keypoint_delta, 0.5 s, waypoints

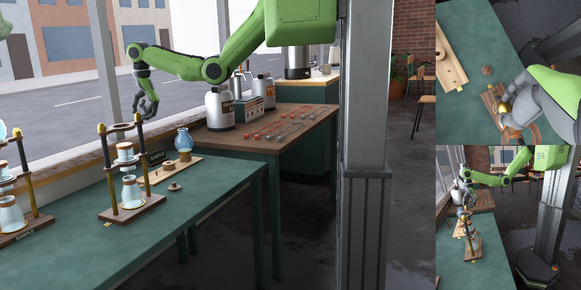R -305 246 1336, -59 80 7, 80 60 -4, 22, tips 15 28 124, 23 63 125, 7 67 125, -10 41 63. Base. Camera 595, -2 28 96, 100 7 0

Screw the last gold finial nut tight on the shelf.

R498501499489492500512509499t500494501i501510500m500507501r500500503 B500500500
